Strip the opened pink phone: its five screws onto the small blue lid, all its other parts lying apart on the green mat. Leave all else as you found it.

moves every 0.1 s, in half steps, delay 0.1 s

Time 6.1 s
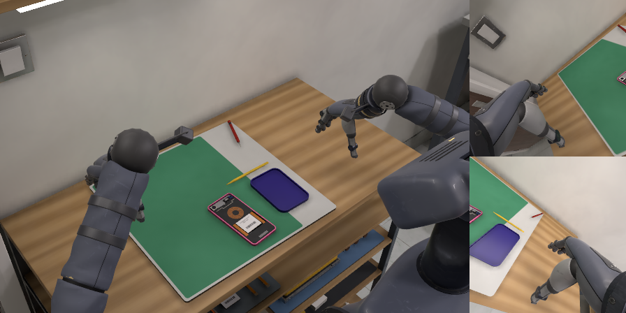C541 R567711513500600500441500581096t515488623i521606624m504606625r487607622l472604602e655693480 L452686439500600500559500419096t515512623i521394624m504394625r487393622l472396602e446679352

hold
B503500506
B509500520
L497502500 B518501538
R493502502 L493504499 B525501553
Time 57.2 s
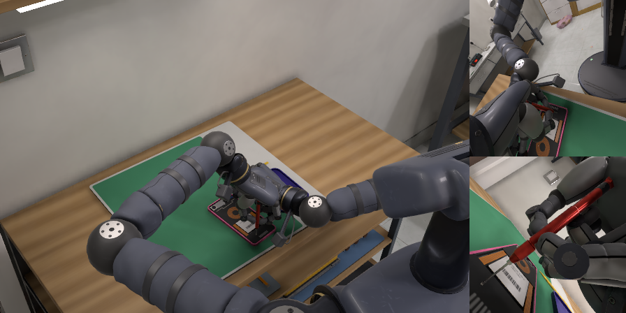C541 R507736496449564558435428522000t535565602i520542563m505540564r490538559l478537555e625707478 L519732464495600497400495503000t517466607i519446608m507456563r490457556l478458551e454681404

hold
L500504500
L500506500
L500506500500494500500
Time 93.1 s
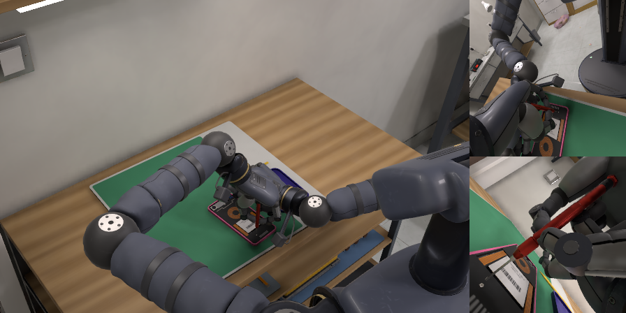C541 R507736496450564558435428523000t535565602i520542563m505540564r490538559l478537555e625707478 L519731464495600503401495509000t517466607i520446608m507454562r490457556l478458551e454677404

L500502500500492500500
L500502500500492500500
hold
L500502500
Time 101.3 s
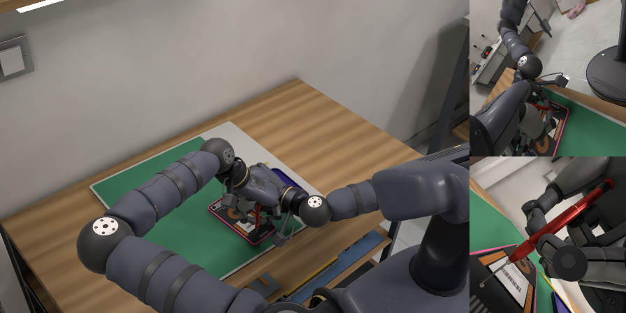C541 R507736496450564558435428523000t535565602i520542563m505540564r490538559l478537555e625708478 L519732464495600503401495491001t520466606i520447608m507454562r490457556l478458551e452675400

hold
L502498501500498500500
L502496501503496500500
L502496501503496500500
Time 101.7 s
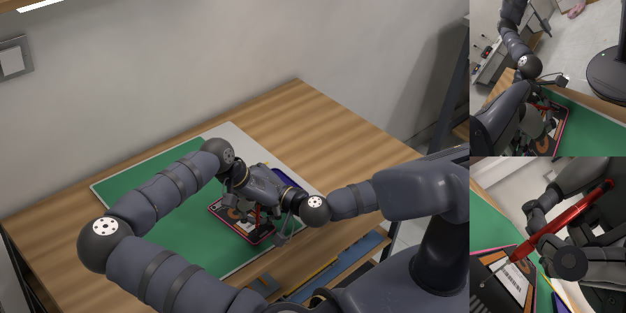C541 R507736496450564558435428523000t535565602i520542563m505540564r490538559l478537555e625708478 L519732464494600503401495490001t520466606i520447608m507454562r490457556l478458551e452675400

L500496500500496500500
L501498498
hold
L500502500t499495497
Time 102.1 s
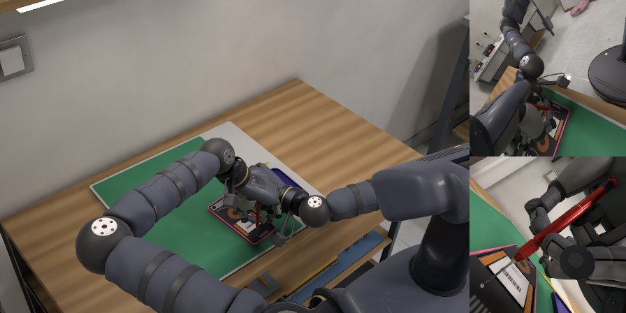C541 R507736496450564558435428523000t535565602i520542563m505540564r490538559l478537555e625708478 L519731464494600503401495487001t520466606i520447608m507454562r490457556l478458551e451675400

hold
L500504500
hold
hold
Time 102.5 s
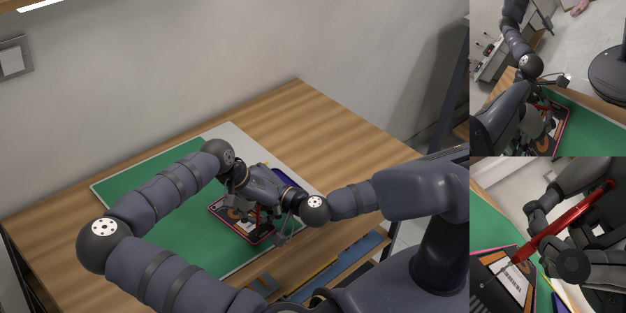C541 R507736496450564558435428523000t535565602i520542563m505540564r490538559l478537555e625708478 L519732465494600503401495487000t519466606i520447608m507454562r490457556l478458551e451675400

hold
hold
hold
hold
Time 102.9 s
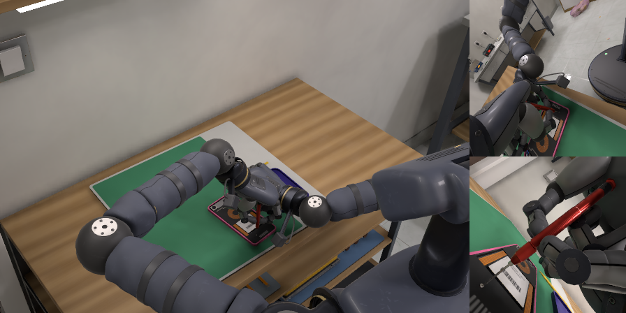C541 R507736496450564558435428523000t535565602i520542563m505540564r490538559l478537555e625708478 L519732465494600503401495487000t519466606i520447608m507454562r490457556l478458551e451675400

L500498500
L500496500
L500492500500502500500
L501492498500514500500
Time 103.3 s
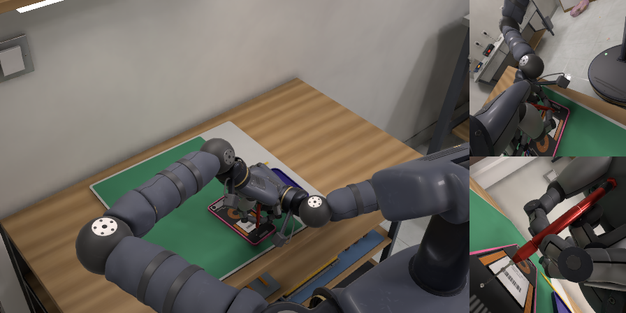C541 R507736496450564558435428523000t535565602i520542563m505540564r490538559l478537555e625708478 L519731465494600503401495488000t519466606i520446608m507454562r490457556l478458551e451675400

L501494498500526500500
L501496498500528500500e510502516
L501498498500522500500
L500498500500512500500
